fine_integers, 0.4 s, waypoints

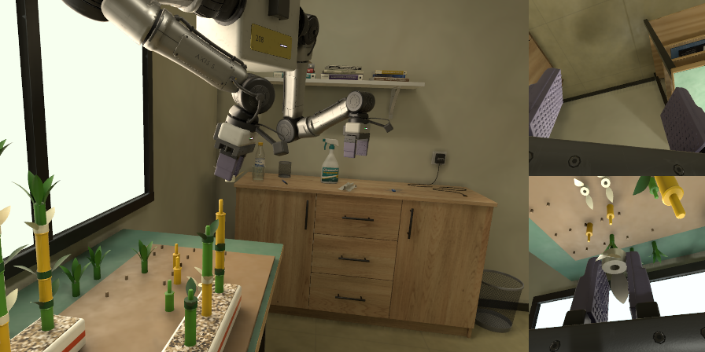R 243 -357 308, -28 -9 -95, 32 -95 0, 20. L 273 263 309, 0 0 -100, 0 -100 0, 94. Base. Camera 758 -923 441, -58 79 -18, 80 60 4
24290,-35673,30788,30217,4969,-4635,1997,27334,26278,30883,31401,0,4,9400,0,0,0

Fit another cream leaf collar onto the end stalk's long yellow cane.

24566,-36303,30190,30193,4872,-4560,24,27332,26352,30875,31416,0,-1,9400,-3,0,-2
